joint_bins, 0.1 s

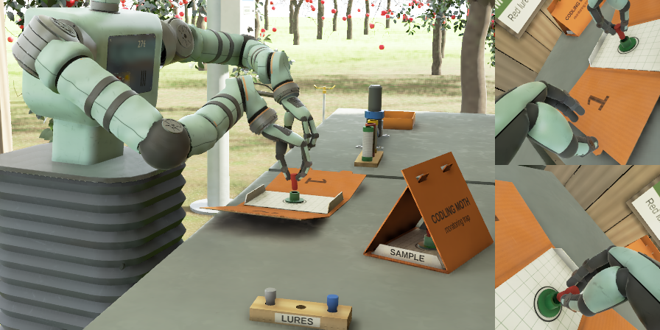R joints 62 16 -62 105 57 -120 116, 455 62 61, 10 1 -100, 99 12 10, 10, tips 13 27 105, 18 49 105, 4 50 105. L joints 25 84 -28 137 72 -67 62, 393 259 87, 1 0 -100, -93 38 0, 33, tips 12 -17 104, 18 -63 106, 4 -62 105. Torso joints 256. Base. Camera 989 -1391 409, -39 90 -21, 91 40 0

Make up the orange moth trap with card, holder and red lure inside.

129 127 129 125 132 127 126 0 128 128 128 128 127 128 128 128 128 128 128 128 128 128 128 128 103 128 128 128 128 128 128 128 128 128 128 128 128 128
